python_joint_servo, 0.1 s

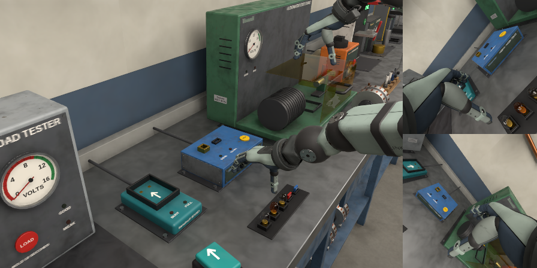R joints 157 -9 34 48 61 -61 -32, 540 -67 1254, 0 0 -100, 100 0 0, 81, tips 13 -10 103, 18 89 104, 3 90 105, -11 90 102. L joints 166 23 14 118 18 0 -15, 534 206 1034, 21 -7 -98, -97 8 -21, 81, tips 13 10 103, 18 -89 104, 3 -90 105, -11 -90 102. Torso joints 641. Camera 226 784 1499, 56 -68 -48, -78 -63 -2
right.servo_j([2.745, -0.149, 0.594, 0.845, 1.063, -1.066, -0.561])
right.gripper.move(0.081)
right.move_thumb(0.013, -0.010, 0.103)
right.move_index(0.018, 0.089, 0.104)
right.move_middle(0.003, 0.090, 0.105)
right.move_ring(-0.011, 0.090, 0.102)
left.servo_j([2.898, 0.406, 0.251, 2.065, 0.308, 0.003, -0.265])
left.gripper.move(0.081)
left.move_thumb(0.013, 0.010, 0.103)
left.move_index(0.018, -0.089, 0.104)
left.move_middle(0.003, -0.090, 0.105)
left.move_ring(-0.011, -0.090, 0.102)
torso.move(0.641)

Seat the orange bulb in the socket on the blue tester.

right.servo_j([2.745, -0.148, 0.595, 0.846, 1.063, -1.064, -0.561])
left.servo_j([2.898, 0.439, 0.318, 2.091, 0.395, 0.036, -0.301])
